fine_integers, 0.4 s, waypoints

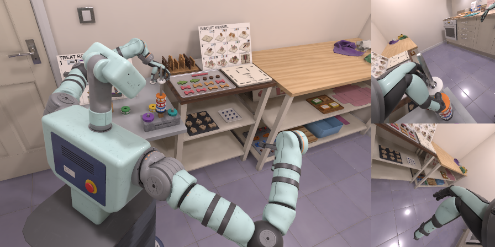R 430 -499 268, 0 0 -100, 100 0 0, 81, tips 13 -10 103, 18 89 104, 3 90 105. L 584 147 282, -31 -35 -88, -76 65 1, 26, tips 13 -13 91, 13 -66 91, 5 -37 57. Base. Camera -288 -478 942, 67 35 -65, 52 -85 8
43021,-49883,26752,-22201,-22190,-3,8060,1264,-1040,10328,1782,8902,10426,341,8964,10527,58361,14718,28178,11316,-24322,2707,2554,1319,-1319,9056,1316,-6591,9123,518,-3674,5650,0,0,0

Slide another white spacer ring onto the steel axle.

43022,-49905,26734,-22197,-22183,1,8060,1258,-1031,10331,1784,8896,10429,337,8961,10529,58297,14692,24610,11320,-24322,2687,2205,1322,-1589,9035,1332,-6337,9064,516,-3675,5640,-2,2,-4
